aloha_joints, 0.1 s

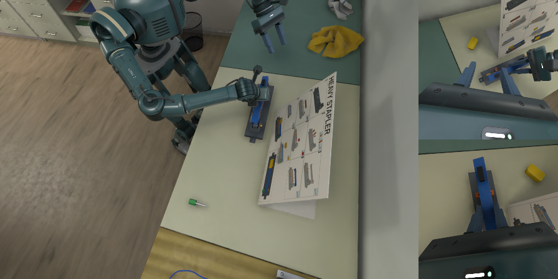R joints 74 24 -80 74 -79 63 -71, 544 2 89, 0 59 -81, 91 33 24, 24. L joints 75 43 -61 116 -122 87 50, 522 136 237, 60 -16 -78, -26 -97 1, 54. Torso joints 366. Base. Camera 802 -548 851, -36 32 -88, 80 60 -11
[1.318, 0.746, -1.069, 2.024, -2.133, 1.525, 0.878, 0.49, 1.294, 0.411, -1.391, 1.289, -1.386, 1.100, -1.247, 0.22, 0.366, 0.000, 0.000, 0.000]

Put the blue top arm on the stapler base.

[1.318, 0.746, -1.069, 2.024, -2.133, 1.525, 0.878, 0.49, 1.295, 0.407, -1.399, 1.286, -1.395, 1.100, -1.242, 0.11, 0.367, 0.000, 0.000, 0.000]
